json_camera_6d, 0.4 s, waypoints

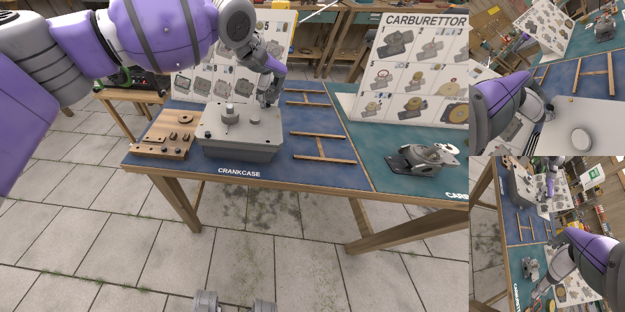R 413 -14 155, 35 40 85, -54 -65 53, 96, tips 15 -12 123, 21 106 124, 4 106 125, -13 107 122. L 96 -155 448, 3 61 79, -83 46 -31, 10, tips 15 -29 125, 15 -65 126, 7 -44 71, -10 -40 65. Base. Camera 354, 0 -63 -77
{"right": {"position": [0.413, -0.014, 0.155], "rotation": [-0.763, 0.646, 0.017, -0.541, -0.652, 0.531], "gripper": 0.096, "thumb": [0.015, -0.012, 0.123], "index": [0.021, 0.106, 0.124], "middle": [0.004, 0.106, 0.125], "ring": [-0.013, 0.107, 0.122]}, "left": {"position": [0.096, -0.155, 0.448], "rotation": [0.554, 0.650, -0.520, -0.832, 0.458, -0.314], "gripper": 0.010, "thumb": [0.015, -0.029, 0.125], "index": [0.015, -0.065, 0.126], "middle": [0.007, -0.044, 0.071], "ring": [-0.010, -0.040, 0.065]}, "base": [0.000, 0.000, 0.000]}

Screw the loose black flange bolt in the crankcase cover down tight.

{"right": {"position": [0.413, -0.014, 0.156], "rotation": [-0.763, 0.647, 0.017, -0.541, -0.652, 0.532], "gripper": 0.096, "thumb": [0.015, -0.012, 0.123], "index": [0.021, 0.106, 0.124], "middle": [0.004, 0.106, 0.125], "ring": [-0.013, 0.107, 0.122]}, "left": {"position": [0.097, -0.155, 0.447], "rotation": [0.987, 0.126, -0.099, -0.160, 0.793, -0.588], "gripper": 0.010, "thumb": [0.016, -0.029, 0.125], "index": [0.015, -0.064, 0.126], "middle": [0.007, -0.044, 0.074], "ring": [-0.010, -0.040, 0.065]}, "base": [0.000, 0.000, 0.000]}
